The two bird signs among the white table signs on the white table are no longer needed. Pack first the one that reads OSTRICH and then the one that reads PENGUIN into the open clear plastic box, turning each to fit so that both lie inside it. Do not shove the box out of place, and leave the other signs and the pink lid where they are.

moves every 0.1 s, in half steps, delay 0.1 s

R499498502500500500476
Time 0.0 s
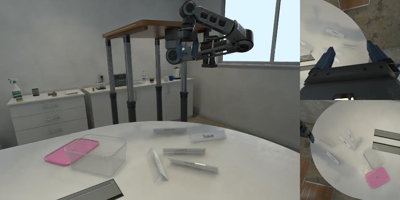C514 R548509502499600500586501551094e626488518

R493508498500496500500
R486524493500490500500e498496500
R475548484500480500500e497502495
R467570477500472500500e497494497
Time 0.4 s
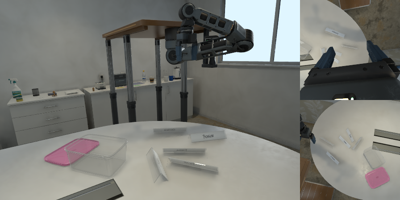C514 R546513500499600500584500555091e626488518

R460586471500466502500e492490492
R457592470500464502500e489482488
R457594468500462502500e481498474
R457594468500462502500
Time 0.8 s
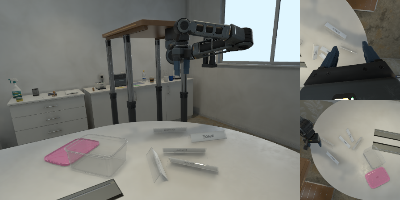C514 R538531494499600501568500573070e624486516

R455594468499462502500
R455594468499462502500
R455594468499464502500
R457594468499464502500
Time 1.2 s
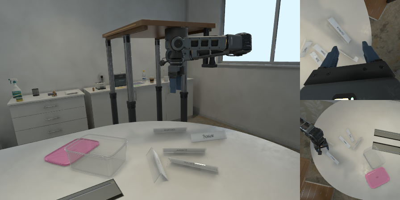C514 R529551487497600502545500589070e618493507

R457596470499462502500
R457596470499462502500e463588466
R457592470499464502500e468586473
R457588470499466502500e465574476
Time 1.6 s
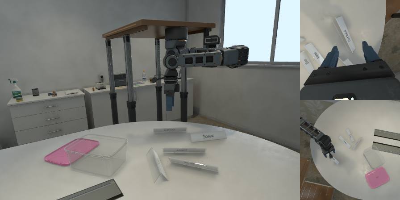C514 R520572481495600501521500598070e611507499

R465572476499470502500e471554483
R475552484499478502500e478564495
R485528491499488502500e489562505
Re495536505
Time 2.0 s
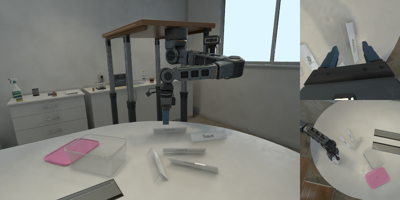C514 R514586476493600501502500600070e605521495

hold
hold
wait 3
R499494502
hold
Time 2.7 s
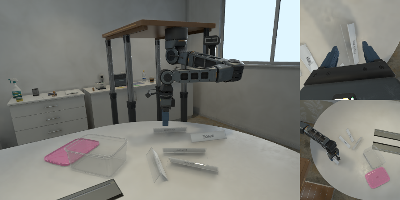C514 R514586476493600500501500600070e604525496

hold
hold
R511514501
R521532503500498498500
